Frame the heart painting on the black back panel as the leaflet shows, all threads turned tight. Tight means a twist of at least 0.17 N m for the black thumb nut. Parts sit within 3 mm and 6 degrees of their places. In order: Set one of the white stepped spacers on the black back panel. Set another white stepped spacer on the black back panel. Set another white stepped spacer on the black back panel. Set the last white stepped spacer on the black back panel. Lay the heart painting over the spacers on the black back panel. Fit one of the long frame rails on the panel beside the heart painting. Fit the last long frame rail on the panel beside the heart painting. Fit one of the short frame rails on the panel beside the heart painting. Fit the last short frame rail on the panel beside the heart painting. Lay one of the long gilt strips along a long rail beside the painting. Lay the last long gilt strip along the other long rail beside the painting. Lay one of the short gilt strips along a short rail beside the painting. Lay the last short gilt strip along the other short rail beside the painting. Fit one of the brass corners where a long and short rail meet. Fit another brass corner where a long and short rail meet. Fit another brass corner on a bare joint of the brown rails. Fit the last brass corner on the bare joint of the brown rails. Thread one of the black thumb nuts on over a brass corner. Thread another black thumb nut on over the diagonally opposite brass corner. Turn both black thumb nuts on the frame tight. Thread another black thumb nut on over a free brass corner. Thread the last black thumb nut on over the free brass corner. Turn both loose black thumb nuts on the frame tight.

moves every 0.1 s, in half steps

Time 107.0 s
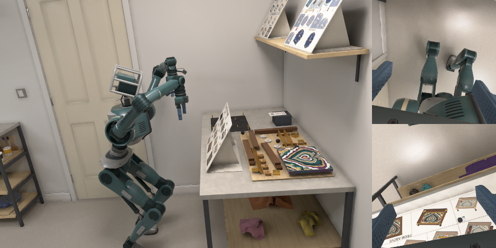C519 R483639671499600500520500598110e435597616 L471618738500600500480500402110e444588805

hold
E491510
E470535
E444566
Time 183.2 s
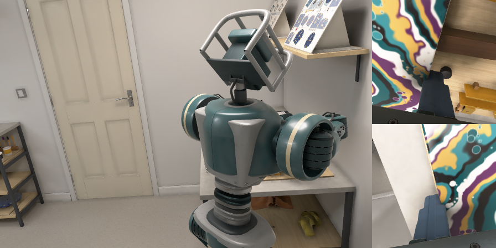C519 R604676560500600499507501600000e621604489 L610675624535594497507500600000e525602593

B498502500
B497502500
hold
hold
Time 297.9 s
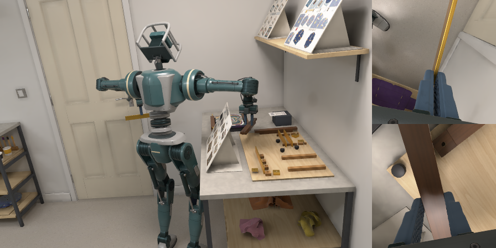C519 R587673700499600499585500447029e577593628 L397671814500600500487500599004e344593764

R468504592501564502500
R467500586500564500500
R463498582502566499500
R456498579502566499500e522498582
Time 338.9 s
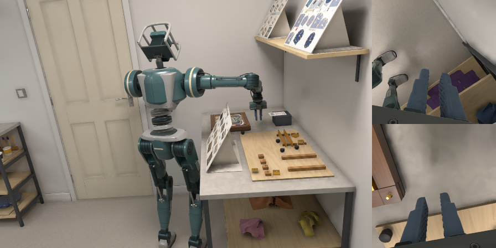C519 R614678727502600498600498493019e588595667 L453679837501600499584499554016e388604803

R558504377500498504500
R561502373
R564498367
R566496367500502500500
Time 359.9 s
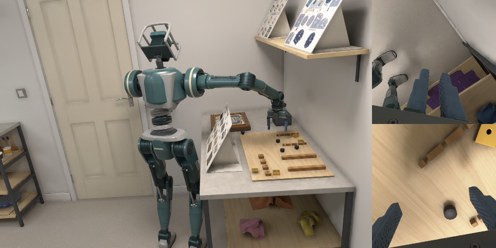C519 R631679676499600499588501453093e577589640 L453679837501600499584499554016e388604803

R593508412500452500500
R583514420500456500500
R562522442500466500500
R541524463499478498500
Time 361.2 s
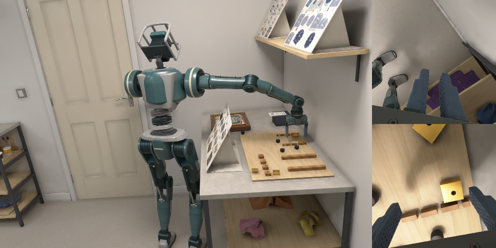C519 R650684657499600500599501486093e584595655 L453679837501600499584499554016e388604803

R506526499
R503526497
R501522497
R500516500
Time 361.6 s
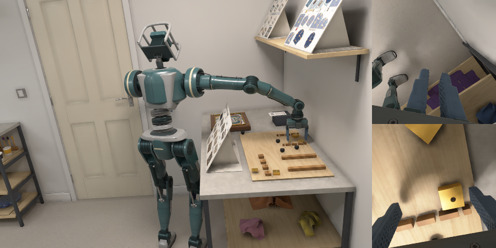C519 R651690657500600499599500486093e586598660 L453679837501600499584499554016e388604803

R500510500
R500506500
hold
hold
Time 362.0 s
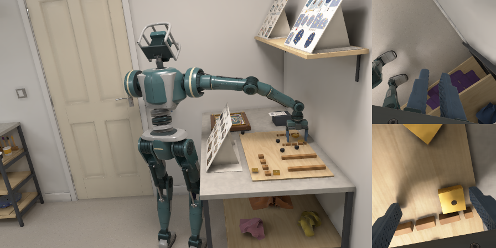C519 R651691657500600499599500486093e586599661 L453679837501600499584499554016e388604803

R500500500500500500460
R500500500500500500460
R500500500500500500460
R500500500500500500460
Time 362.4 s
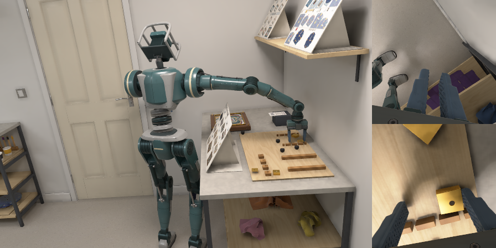C519 R651691657500600499599500486070e586599661 L453679837501600499584499554016e388604803

R500500500500500500460
R500500500500500500460
R500500500500500500465
hold
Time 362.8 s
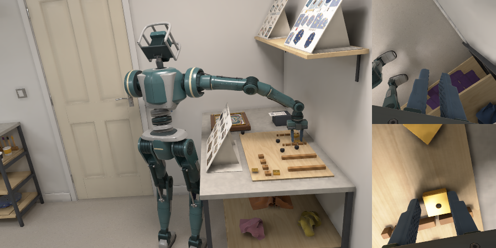C519 R651691657500600499599500486034e586599661 L453679837501600499584499554016e388604803

hold
hold
hold
hold
R498478501
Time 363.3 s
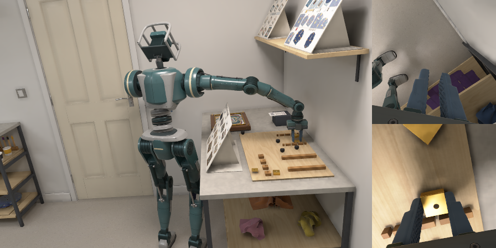C519 R651691657500600499599500487031e586599661 L453679837501600499584499554016e388604803

R493454505
R489434520500498500500
R482430538
R461448567
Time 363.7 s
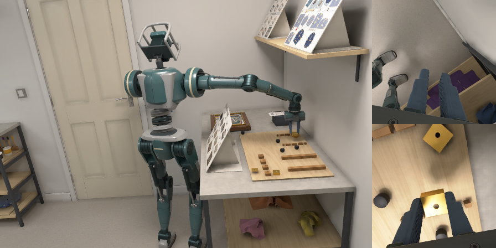C519 R648678663500600499599500487031e582593650 L453679837501600499584499554016e388604803

R437474591500498500500
R422492606
R416498608500498500500
R415502611
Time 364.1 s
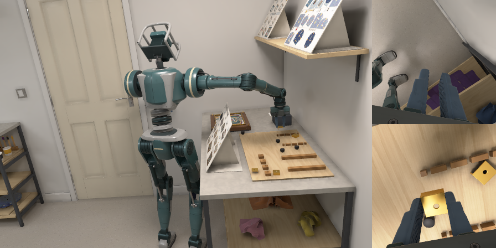C519 R632676685501600499599499489031e579590643 L453679837501600499584499554016e388604803

R415502611
R413506612502500504500
R413510610
R414508609
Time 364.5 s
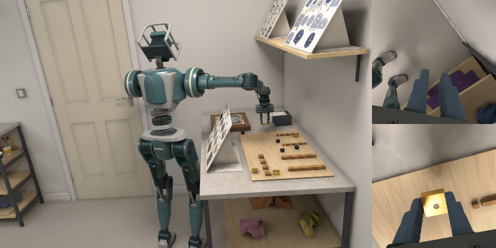C519 R614677708500600499599500489031e581591648 L453679837501600499584499554016e388604803

R417502610501498502500
R419498609
R419498609
R421498609
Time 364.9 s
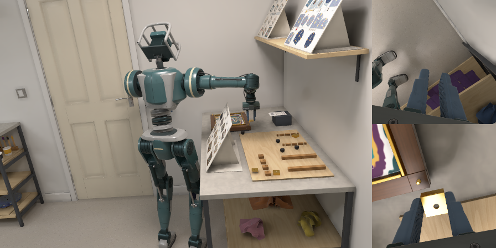C519 R597677732500600499599500490031e586595661 L453679837501600499584499554016e388604803

R419498609
R420498611500498500500e513516606
R420500611
R420498611
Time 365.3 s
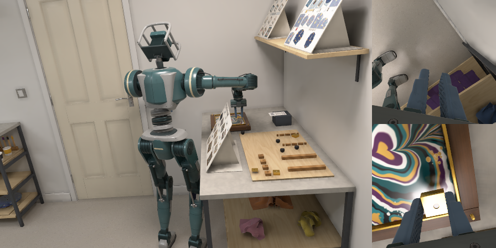C519 R580677755500600499600500490031e589599683 L453679837501600499584499554016e388604803

R421500609
R421498609500498500500
R420498611
R420498611
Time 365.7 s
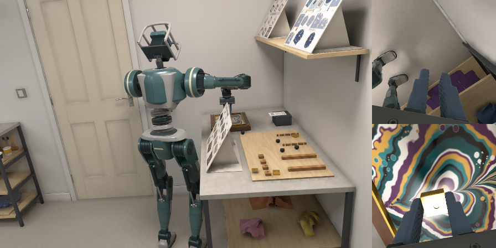C519 R563677779500600498600500491031e585603707 L453679837501600499584499554016e388604803

R419500609
R419500609503498501500e436506613
R422500610
R426506606502498499500
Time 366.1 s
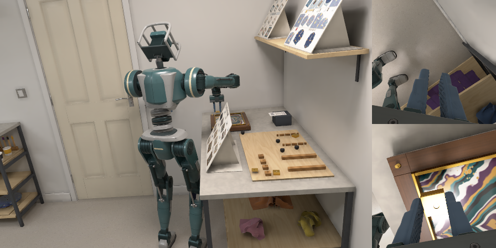C519 R546677802499600499600501492031e571605731 L453679837501600499584499554016e388604803

R430516596
R452528565
R476534535
R493528514
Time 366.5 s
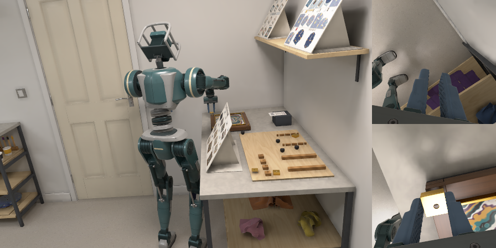C519 R537683814500600499600500493031e555609745 L453679837501600499584499554016e388604803

R500512504
hold
hold
R500502500
hold
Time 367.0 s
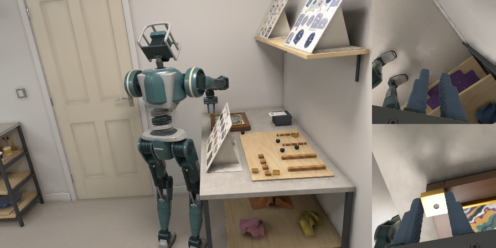C519 R538684815500600499600500493031e555610745 L453679837501600499584499554016e388604803

R502504499500498500500
R502504499
R502504499
R500504500502500499500
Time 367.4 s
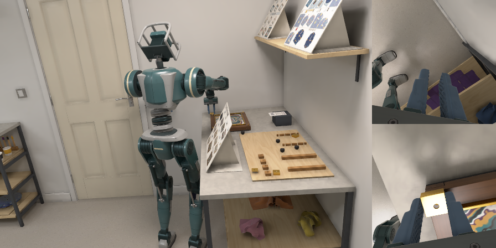C519 R538684815500600499600500493031e554610745 L453679837501600499584499554016e388604803

R500506500
R502508499
R500510500
R500508500
